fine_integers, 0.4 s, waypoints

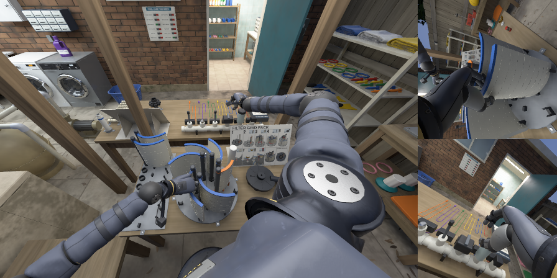R 614 -682 1093, 45 -21 -87, 70 -52 49, 34, tips 15 22 124, 23 72 126, 6 72 125, -10 40 66, -21 39 59. L 397 -171 966, 40 -30 -86, 51 86 -7, 15, tips 15 -30 124, 24 -59 125, 6 -60 126, -10 -43 56, -22 -41 51. Base. Head -40 46. Camera 112 -52 1591, 53 -45 -72, -64 -77 0
61426,-68208,109268,23936,12420,4413,3410,1498,2247,12450,2346,7163,12588,637,7152,12534,-1018,4030,6579,-2125,3938,5909,39744,-17089,96624,6685,25506,-2718,1458,1462,-2990,12375,2413,-5866,12543,600,-6030,12555,-1007,-4259,5618,-2164,-4130,5102,0,0,0,-6987,8031

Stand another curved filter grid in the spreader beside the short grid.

61340,-68194,109361,23934,12417,4415,3489,1487,2258,12450,2382,7173,12596,632,7098,12540,-1023,4032,6543,-2162,3946,5830,39744,-17089,98124,6797,25571,-2715,3537,1457,-2180,12484,2416,-7097,12542,598,-7158,12552,-1005,-4052,6376,-2127,-3960,5689,0,0,0,-6984,8031
